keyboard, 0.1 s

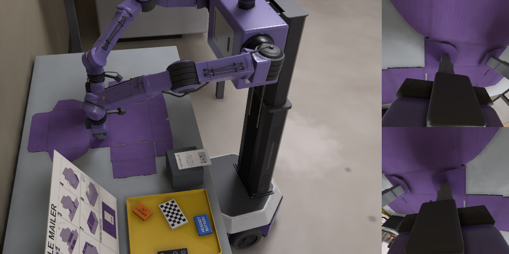R -341 1125 1300, 4 96 -27, -16 27 95, 0. L -314 1125 1145, -5 96 27, -16 -27 95, 0. Base. Camera 1147, 2 68 73, 100 -2 0

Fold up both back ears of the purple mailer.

R> a1 r9 w6 k1 L> d1 r9 s5 i1
